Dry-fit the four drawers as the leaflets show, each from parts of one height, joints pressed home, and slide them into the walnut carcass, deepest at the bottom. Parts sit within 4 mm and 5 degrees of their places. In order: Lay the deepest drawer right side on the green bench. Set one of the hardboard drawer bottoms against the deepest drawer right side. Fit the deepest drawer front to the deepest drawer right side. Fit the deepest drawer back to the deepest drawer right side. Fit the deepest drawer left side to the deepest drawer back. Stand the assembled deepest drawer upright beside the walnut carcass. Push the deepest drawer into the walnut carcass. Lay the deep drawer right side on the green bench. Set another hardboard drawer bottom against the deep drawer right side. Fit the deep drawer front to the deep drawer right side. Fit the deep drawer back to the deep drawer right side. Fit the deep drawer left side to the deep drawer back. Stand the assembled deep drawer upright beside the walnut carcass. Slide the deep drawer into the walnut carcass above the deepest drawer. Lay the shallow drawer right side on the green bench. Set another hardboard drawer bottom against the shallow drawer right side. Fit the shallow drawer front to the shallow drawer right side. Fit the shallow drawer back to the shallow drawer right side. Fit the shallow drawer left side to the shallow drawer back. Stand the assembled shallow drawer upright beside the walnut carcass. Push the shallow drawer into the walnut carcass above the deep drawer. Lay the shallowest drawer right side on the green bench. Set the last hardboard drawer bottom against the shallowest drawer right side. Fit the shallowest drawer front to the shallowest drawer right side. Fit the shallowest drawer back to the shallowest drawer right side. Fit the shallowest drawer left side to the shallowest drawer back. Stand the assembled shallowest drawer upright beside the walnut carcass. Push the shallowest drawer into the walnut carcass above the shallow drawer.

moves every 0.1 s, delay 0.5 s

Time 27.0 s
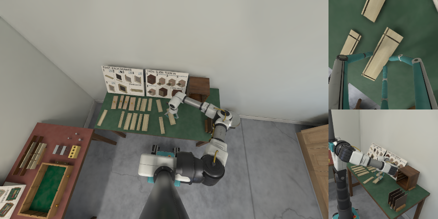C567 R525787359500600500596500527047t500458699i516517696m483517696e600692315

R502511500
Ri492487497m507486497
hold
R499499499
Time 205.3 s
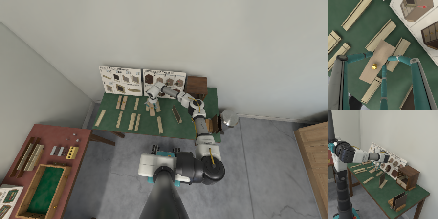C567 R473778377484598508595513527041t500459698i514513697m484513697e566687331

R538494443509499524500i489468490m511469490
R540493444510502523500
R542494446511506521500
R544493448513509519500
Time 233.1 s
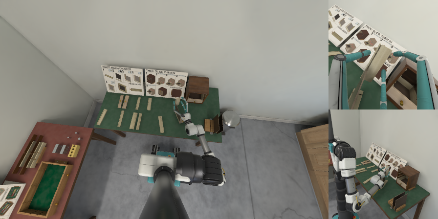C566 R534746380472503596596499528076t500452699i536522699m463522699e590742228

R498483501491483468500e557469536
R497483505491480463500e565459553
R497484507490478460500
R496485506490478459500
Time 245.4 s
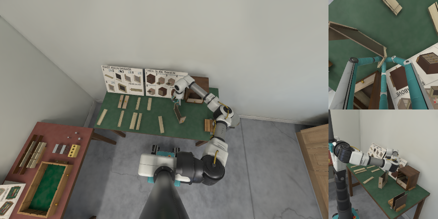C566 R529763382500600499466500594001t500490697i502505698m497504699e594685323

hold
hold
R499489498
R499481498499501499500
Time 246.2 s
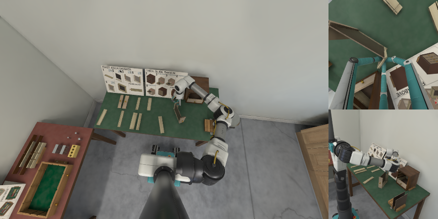C567 R529763381500600500466500594001t500490697i502505698m496505699e595685321

R507496484500525500500
R507498483500526500500
R507499482500527500500
R507498483499527500500
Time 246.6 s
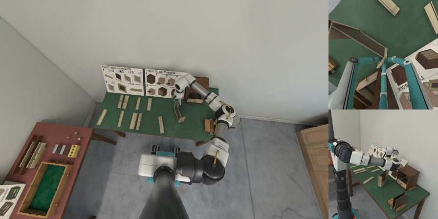C567 R530755379500600500475500597001t500490697i502505698m496505699e597682321

R507498483499527500500
R507498483499526500500
R507499482499526500500
R507499482499527500500
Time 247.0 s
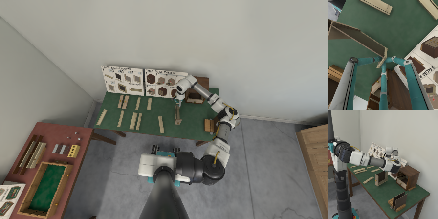C567 R533755374500600500504500600001t500490697i502505698m496505699e602683317

R507499483499526500500
R506500484500525500500
R505506488500520500500
R503511491500514500500
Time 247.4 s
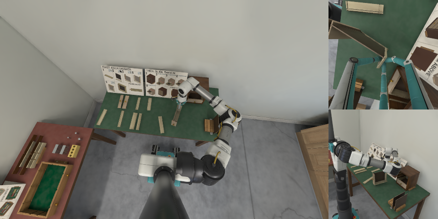C567 R535755368500600500535500594001t500490697i502505698m496505699e606685314

R501514495
R500514497499503500500
R499514498
R499512498
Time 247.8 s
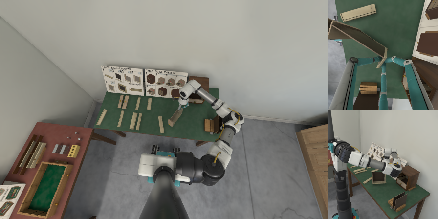C567 R538756363500600500560500580001t500490697i502505698m496505699e609686310

R499508499
hold
hold
hold
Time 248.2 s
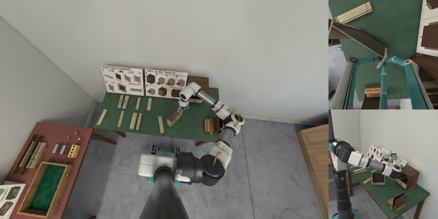C567 R539761362500600500565500576001t500490697i502505698m496505699e610689309

hold
Rt500519493i476484487m525484487
Rt500501500i500500501m500500501
Rt500499500i501500500m499500500
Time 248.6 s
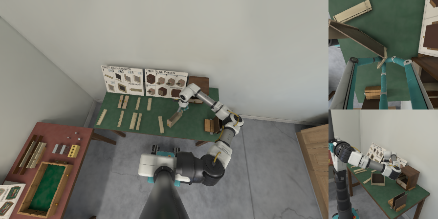C567 R539763362500600500565500576002t500490697i502505698m496505699e609690309

Rt500499499i501500499m499500499
Rt500499500i501500499m499500499
Rt500498500i501500499m499500499
Rt500489501i511504500m490505499
Rt500482502i518507501m484507500
Rt500480501i521509501m481509500
Rt500482501i518508501m483508501
Rt500485500i514507500m486507500
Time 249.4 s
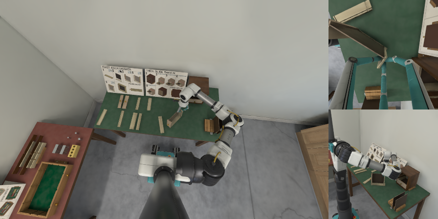C567 R539763362500600500565501576008t500487697i505507698m493507700e609690309

Rt500492501
Rt500499500
Rt500503500
R499493499
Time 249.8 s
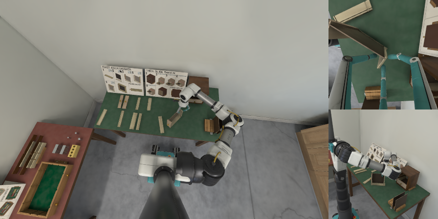C567 R539763362500600500565501576050t500466699i525516699m475515699e609690309

R499484499
R494472499501502500500
R484464497501505501500e495493507
R469464493500509500500
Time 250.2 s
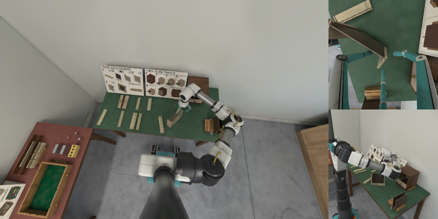C567 R539763362500600500565501576072t500456699i536521699m464521699e609690309

R453471488499514500500
R440478486500518500500
R434485484500521500500
R432491484500522500500e455502527
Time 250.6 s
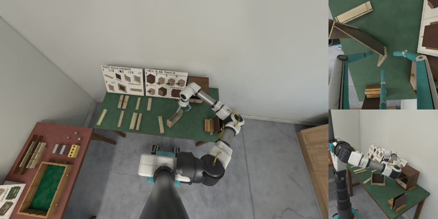C567 R538758362500600500566500575071t500458699i536521699m464521699e609687310

R432498483500522500500e453499526
R433506484500521500500e451502522
R434514484500521500500
R436522484500520500500
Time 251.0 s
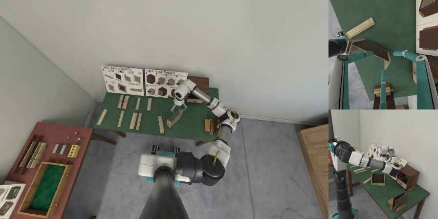C567 R522748359499600500578501563071t500458699i536521699m464521699e598688318

R439529485500520500500
R441534486500519500500
R444539486500518500500
R446542487501517500500
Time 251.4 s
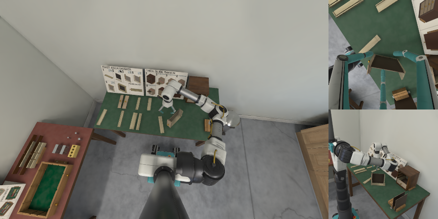C567 R500748354500600500591500541071t500458699i536521699m464521699e581689326

R449545487501516500500
R450546487501515501500
R452547488501515501500e456526485
R457544489501514501500e459524484
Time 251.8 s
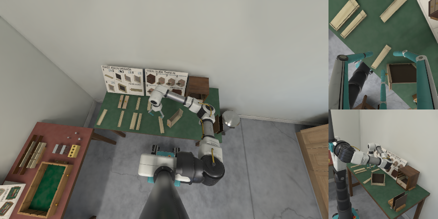C567 R480759349500600499598500519071t500458699i536521699m464521699e564696328

R464537491501511500500
R475526493501508500500
R486514496
R494505498
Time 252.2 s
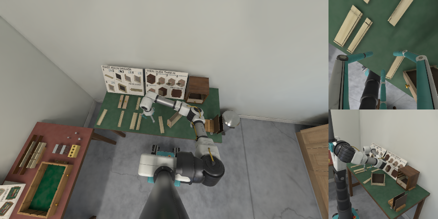C567 R463774345500600499600500500071t500458699i536521699m464521699e548704325

hold
hold
B500501500
B501510500
